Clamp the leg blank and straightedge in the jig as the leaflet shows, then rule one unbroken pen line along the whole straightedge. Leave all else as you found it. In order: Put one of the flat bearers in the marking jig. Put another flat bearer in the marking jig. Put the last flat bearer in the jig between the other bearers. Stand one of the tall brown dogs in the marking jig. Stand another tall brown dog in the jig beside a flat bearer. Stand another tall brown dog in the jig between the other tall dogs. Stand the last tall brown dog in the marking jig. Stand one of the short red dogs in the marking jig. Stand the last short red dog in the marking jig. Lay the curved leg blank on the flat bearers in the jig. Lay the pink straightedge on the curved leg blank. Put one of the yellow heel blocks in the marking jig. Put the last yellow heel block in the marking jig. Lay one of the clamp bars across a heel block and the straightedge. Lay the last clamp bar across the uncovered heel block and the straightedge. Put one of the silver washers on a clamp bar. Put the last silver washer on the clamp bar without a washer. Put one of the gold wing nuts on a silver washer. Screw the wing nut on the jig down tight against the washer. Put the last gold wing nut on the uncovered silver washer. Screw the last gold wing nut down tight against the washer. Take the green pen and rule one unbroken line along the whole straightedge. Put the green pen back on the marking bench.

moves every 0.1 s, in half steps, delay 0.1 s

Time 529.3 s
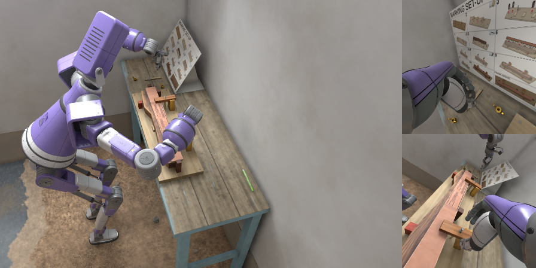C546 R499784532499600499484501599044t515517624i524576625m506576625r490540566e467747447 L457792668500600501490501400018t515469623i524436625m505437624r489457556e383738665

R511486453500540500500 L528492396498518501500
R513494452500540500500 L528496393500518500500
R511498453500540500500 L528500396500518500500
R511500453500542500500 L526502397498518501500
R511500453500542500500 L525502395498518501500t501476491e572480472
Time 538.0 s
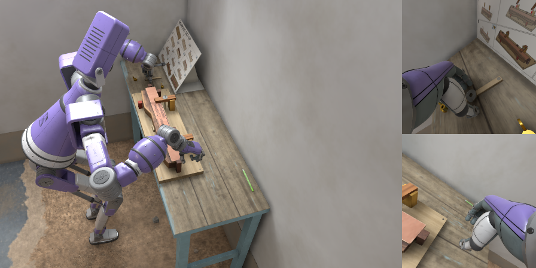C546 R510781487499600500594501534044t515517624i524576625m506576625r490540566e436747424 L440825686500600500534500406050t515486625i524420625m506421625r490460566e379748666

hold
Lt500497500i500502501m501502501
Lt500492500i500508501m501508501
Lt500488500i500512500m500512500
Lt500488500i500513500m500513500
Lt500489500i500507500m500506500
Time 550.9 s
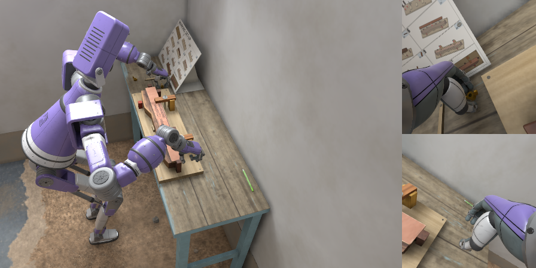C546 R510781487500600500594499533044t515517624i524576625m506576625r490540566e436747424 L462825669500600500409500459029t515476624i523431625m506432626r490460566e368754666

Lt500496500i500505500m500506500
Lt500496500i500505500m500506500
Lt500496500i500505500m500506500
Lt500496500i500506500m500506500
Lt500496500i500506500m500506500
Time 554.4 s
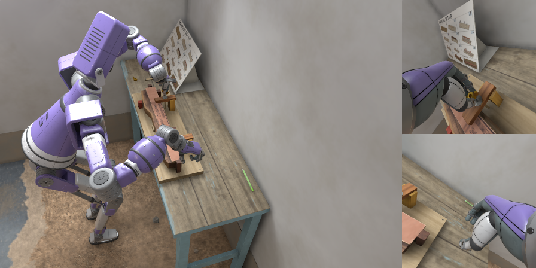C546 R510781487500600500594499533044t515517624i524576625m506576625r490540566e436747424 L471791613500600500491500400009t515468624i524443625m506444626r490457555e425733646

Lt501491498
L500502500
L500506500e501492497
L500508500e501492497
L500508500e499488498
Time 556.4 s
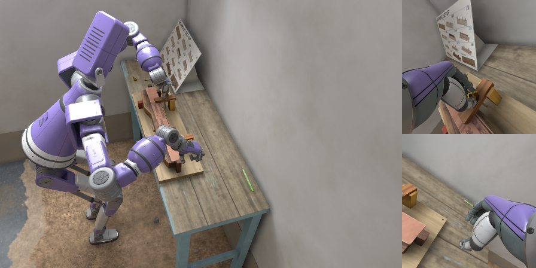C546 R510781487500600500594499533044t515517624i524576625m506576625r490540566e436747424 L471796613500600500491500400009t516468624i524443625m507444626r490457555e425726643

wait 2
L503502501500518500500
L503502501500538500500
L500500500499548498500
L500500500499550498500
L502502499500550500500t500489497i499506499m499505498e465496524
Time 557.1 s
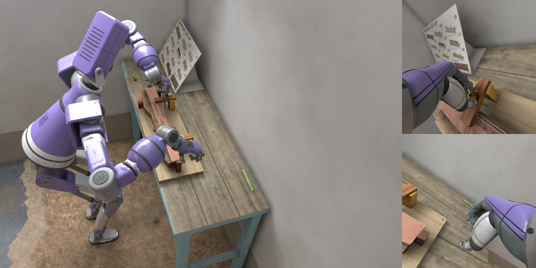C546 R510781487500600500594499533044t515517624i524576625m506576625r490540566e436747424 L471796613500600500462500407009t517468624i524443625m506444626r490457555e420726648

L502500499500546500500t499491497i499505499m500504498
L500500500500530500500t499490497m500504498
Lt499489497i498506498m500505498
hold
hold
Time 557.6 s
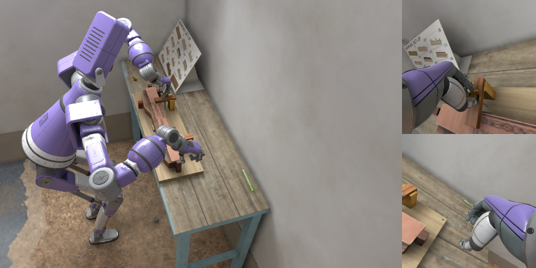C546 R510781487501600500594499533044t515517624i524576625m506576625r490540566e436747424 L471796613500600500442500418009t516468624i523442626m506445626r490457555e415726651

Lt500494499i500503499m500502499
Lt501500500i501500500m501500500
Lt500501500i500499500m500499500
L502502499t500502500i500498500m500498500
Lt500502500i499498500m500498500
Lt500503500i500497500m500497500
L500500500t499507500i500491500m500487500r500501504
Lt499512500i500486500m500480499r500501505
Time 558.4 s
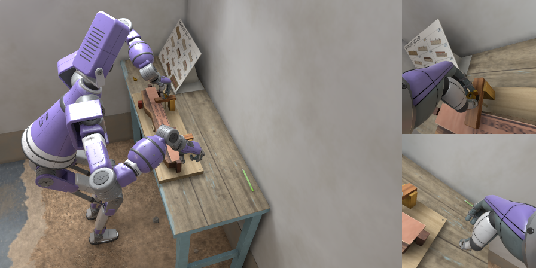C546 R510781487500600500594499533044t515517624i524576625m506576625r490540566e436747424 L471796613500600500443500418021t517473625i524437626m506438626r490457556e415726651

Lt499511499i500487499m500484499r500501505
Lt499506500m500493500r500501505
Lt499501500r500501505
Li500499500m500501500r500501504
L497496511
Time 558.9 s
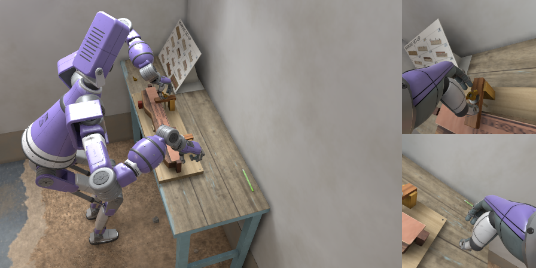C546 R510781487500600500594499533044t515517624i524576625m506576625r490540566e436747424 L471796613500600500443500418044t515483624i524424625m506423626r490459565e415726651

L493488530
L493488542
L501492544
L516498537
L528500530e495498503
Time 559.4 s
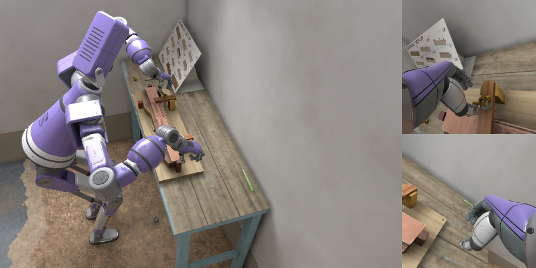C546 R510781487501600500594499533044t515517624i524576625m506576625r490540566e436747424 L471794622500600500442500418046t515485625i524424625m506423625r490460566e408727655

L534502517
L539500502
L537500487t501495499
L531500474t503495499
L517502463t504496500
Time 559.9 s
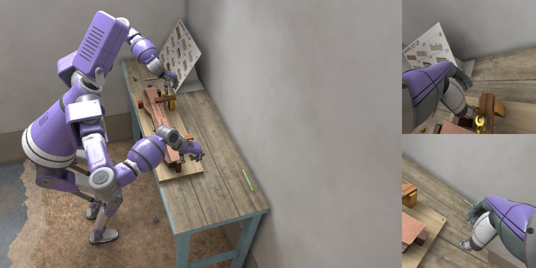C546 R510781487500600500594499533044t515517624i524576625m506576625r490540566e436747424 L480795621500600500442500418043t512482624i524424625m506423625r490460566e414726652

L503502458t505499500
L486502462t505501501
L472500470t504503501e505490492
L465500484t502505501
L460500499t500506501
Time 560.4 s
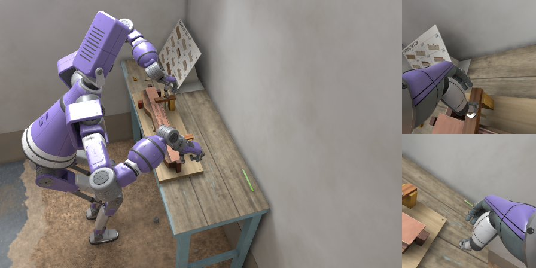C546 R510781487500600500594500533044t515517624i524576625m506576625r490540566e436747424 L476795613500600500442500418039t519478624i524424625m506423625r490460566e417725650

L462502514t498506501
L470502528t496506500
L484502535t495505500
L499500540t494503500
L514500538t494500500
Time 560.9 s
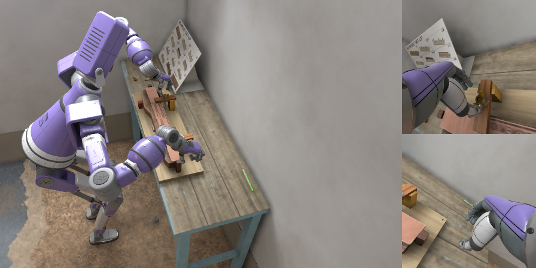C546 R510781487501600500594499533044t515517624i524576625m506576625r490540566e436747424 L471795620500600500443500418049t517488625i524424625m506423625r490460566e409727655

L528500530t495497499e497498502
L537500515t497495499
L540500501t499493499
L536502485t501493500
L530500472t503493500
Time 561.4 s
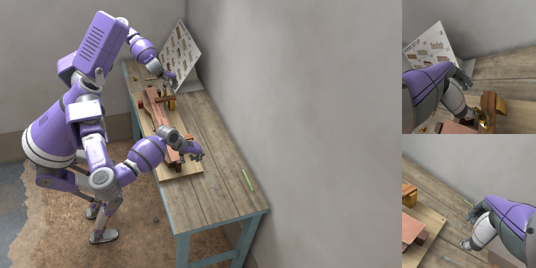C546 R510781487500600500594499533044t515517624i524576625m506576625r490540566e436747424 L479795623500600500442500418047t509486624i524424625m506423625r490460566e412727653

L516500462t505494500
L502500457t507496500
L483502461t507499500e515490486
L471502471t506503501
L463502485t503505501
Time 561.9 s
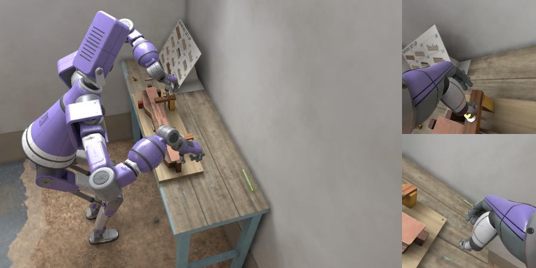C546 R510781487500600500594500533044t515517624i524576625m506576625r490540566e436747424 L478795614500600500442500418037t517476623i524424625m506423625r490460566e417725649

L460502499t501507501
L463502516t498507501
L471500529t497506501
L485500537t495505500
L501500539
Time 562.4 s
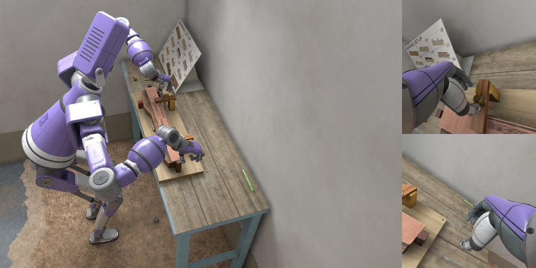C546 R510781487501600500594499533044t515517624i524576625m506576625r490540566e436747424 L470795618500600500443500418047t519485625i524424625m506423625r490460566e410727654

L518500536t494500500e485498507
L529500529t495497500
L537500515t496495500
L541502498t499493499
L536500482t501492499
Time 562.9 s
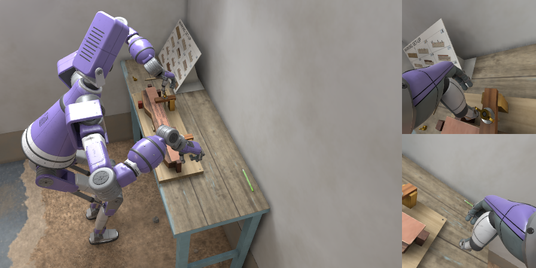C546 R510781487501600500594499533044t515517624i524576625m506576625r490540566e436747424 L477796623500600500443500418049t510488624i524424625m506423625r490460566e411727654

L528500469t504492500
L515500463t505494500
L498500459t506497500
L482502464t506501500
L469502472t505504501e502492496
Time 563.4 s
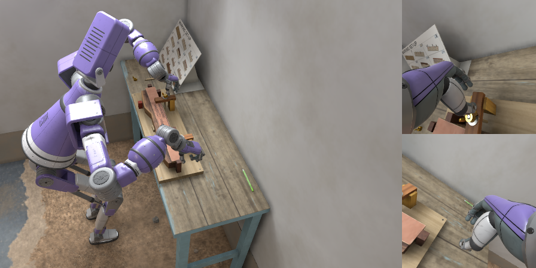C546 R510781487500600500594499533044t515517624i524576625m506576625r490540566e436747424 L479795615500600500442500418037t515476623i524424625m506423625r490460566e417726650

L463502485t503506501e490490504
L461502501t501507501
L464502518t498507501
L472500531t497506501
L488500538t495505500
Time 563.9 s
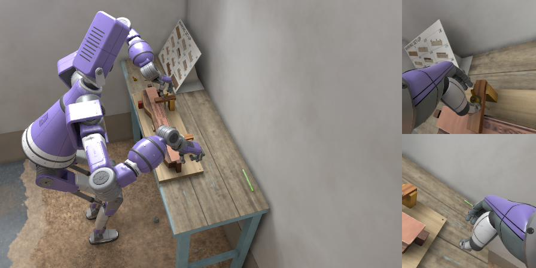C546 R510781487500600500594499533044t515517624i524576625m506576625r490540566e436747424 L471796616500600500443500418045t520484625i524424625m506423625r490460566e412726653

L503500540t495502500
L518500536t494499499
L530500526
L538500512t497494499
L540500497t499493500
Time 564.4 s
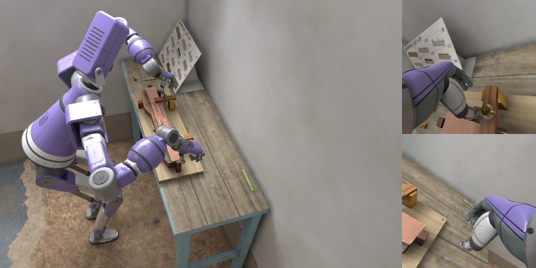C546 R510781487501600500594499533044t515517624i524576625m506576625r490540566e436747424 L475796624500600500443500418050t512489624i524424625m506423625r490460566e409727655

L536502482t501492500e534492479
L528500469t503492500
L510500463t505494500
L491502463t506498500
L485502472t506501501
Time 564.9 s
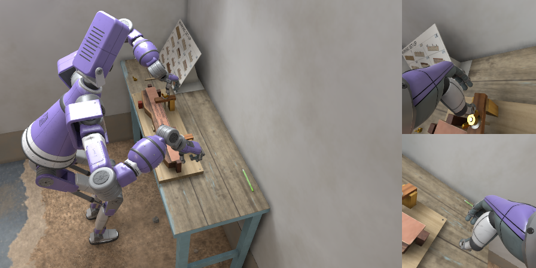C546 R510781487500600500594499533044t515517624i524576625m506576625r490540566e436747424 L480796617500600500443500418038t512476623i524424625m506423625r490460566e417726650

Lt506504501
L496502493t504506501
Lt502507501
Lt500508501
Lt499507500
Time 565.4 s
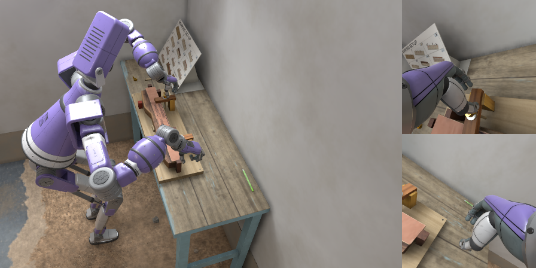C546 R510781487500600500594499533044t515517624i524576625m506576625r490540566e436747424 L479796615500600500443500418041t518480625i524424625m506423625r490460566e417726650

Lt499507500
L496498498t498506500
L493496497
L491496496t497504500
L488498496
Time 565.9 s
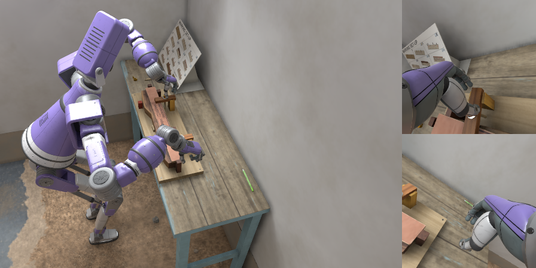C546 R510781487500600500594499533044t515517624i524576625m506576625r490540566e436747424 L478796615500600500443500418045t517484624i524424625m506423625r490460566e417726650

L488498496t496503500
L488500496
L487500498t497502500
L488500500
L488500500t497501500
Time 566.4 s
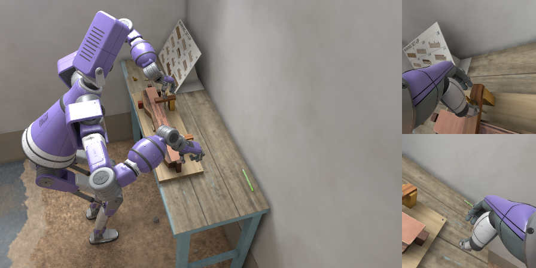C546 R510781487500600500594499533044t515517624i524576625m506576625r490540566e436747424 L475795614500600500443500418046t516484624i524424625m506423625r490460566e416726651

L488500503
L489500505
L490500506t497500500
L490500506
L491500508
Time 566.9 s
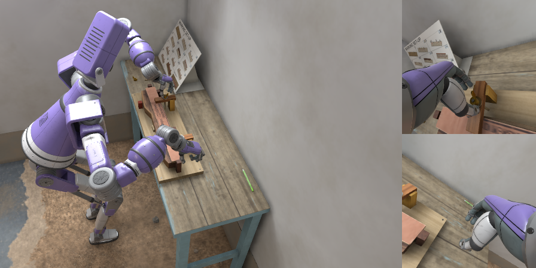C546 R510781487500600500594499533044t515517624i524576625m506576625r490540566e436747424 L472795615500600500443500418045t516484625i524424625m506423625r490460566e414726652

L492500510t496500500e487492506
L493500511e487494506
L493500511t496499499
L496500512t497498499
L498500513t497497499
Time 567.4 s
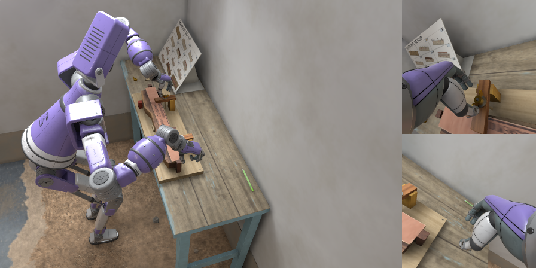C546 R510781487500600500594499533044t515517624i524576625m506576625r490540566e436747424 L471795617500600500443500418047t515485624i524424625m506423625r490460566e411726654

L501500513
L501500513t498496500
L501500513
L504500514t498494500
L506500513
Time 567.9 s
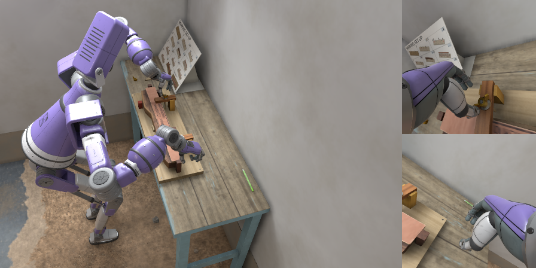C546 R510781487501600500594499533044t515517624i524576625m506576625r490540566e436747424 L471795620500600500443500418048t515487625i524424625m506423625r490460566e409726655

L507500512t497492499
L510500513t498490499
L512500512t498489499
L512500512t498487499
L513500511t499486498
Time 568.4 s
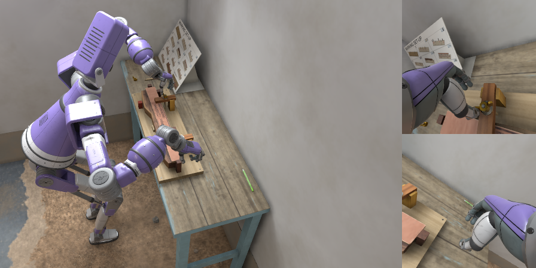C546 R510781487501600500594499533044t515517624i524576625m506576625r490540566e436747424 L473795622500600500442500418050t513489625i524424625m506423625r490460566e409727655

L500500500500500500500t500484498
L496500498t501482498
Lt502482498
Lt502484498
Lt502484498
Lt502484498
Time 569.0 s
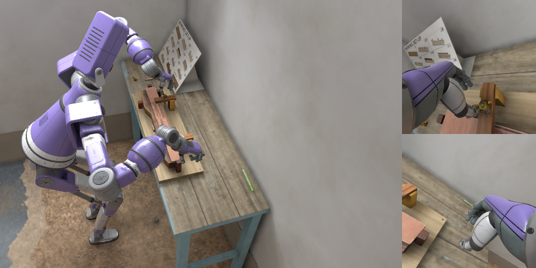C546 R510781487501600500594499533044t515517624i524576625m506576625r490540566e436747424 L472796621499600500442499418046t513485624i524424625m506423625r490460566e409727655

L503494505t502494500i500503500m500504500
L503478505i500501500m500502500
L504468502500504500500t502490499i500503500m500503499r500500498
L505474497499516498500t502485498i499504500m500503499r500500497
L501488490500528500500t501488498i499506499m500505499
L499496487500536500500t500491498i499506499m500506499r500500497e474498511
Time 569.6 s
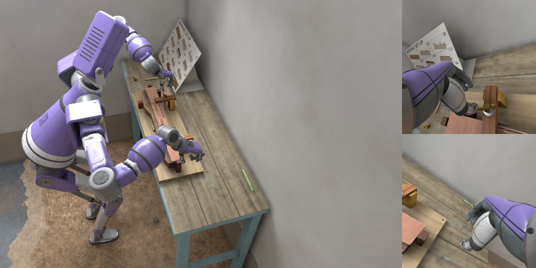C546 R510781487500600500594499533044t515517624i524576625m506576625r490540566e436747424 L473791621499600499437499423031t516474623i523428625m506428624r490460563e406726656

L499498487500540500500t499506501i501498500m500499501r500500503
L499500487499540498500t499509502i501496501
L499500487499540498500
L499500487499540498500
L499500487500540500500
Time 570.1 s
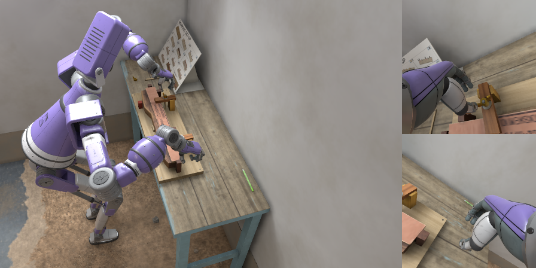C546 R510781487500600500594499533044t515517624i524576625m506576625r490540566e436747424 L472791618500600500414500449035t515478624i524428625m506428625r490460566e398728660

L499500487500538500500e476508510
L499500487500540500500e476504507
L499500487499538498500e476516510
L498504489499534498500e480524510
L499514491500526500500e487524510
